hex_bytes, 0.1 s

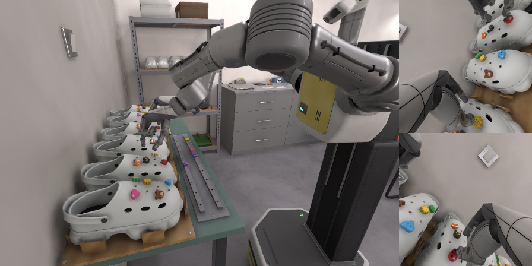R -204 292 849, -54 84 5, -84 -53 -13, 15, tips 15 29 134, 16 73 136, 7 47 80, -11 44 71. L -171 295 603, -29 87 -40, 93 15 -33, 14, tips 15 -29 134, 16 -73 135, 7 -47 80, -11 -44 71. Camera 430, 0 39 92, 100 1 0

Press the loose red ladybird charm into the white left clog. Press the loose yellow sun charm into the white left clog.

8017FE819800800800DC280080080080080080080080080080080080080580381A800800800DD2800800800800800800800800800800800800
